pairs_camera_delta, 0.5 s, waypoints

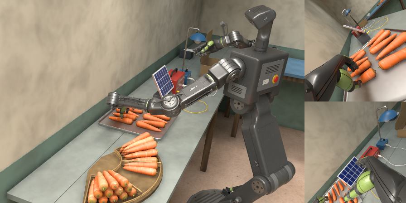R 272 -298 2025, -86 50 -11, -23 -19 95, 96, tips 15 -12 123, 21 106 124, 4 106 125, -13 107 122, -28 104 102. L -157 67 1896, -8 71 70, -33 64 -69, 34, tips 15 -22 125, 24 -71 126, 6 -71 126, -10 -40 66, -22 -39 60. Base. Camera 915, 9 -91 -41

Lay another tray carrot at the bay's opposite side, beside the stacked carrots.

R: position x=+0 y=+0 z=+0 rotation rx=+0.0 ry=+0.0 rz=+0.0 | L: position x=-2 y=+35 z=+23 rotation rx=+0.0 ry=+0.6 rz=-1.3 grip=+1 thumb thumb_x=+0 thumb_y=+0 thumb_z=+0 index index_x=+0 index_y=+0 index_z=+0 middle middle_x=+0 middle_y=+0 middle_z=+0 ring ring_x=+0 ring_y=+0 ring_z=+0 little little_x=+0 little_y=+0 little_z=+0 | base forward=+0 left=+0 turn_left=+0.0
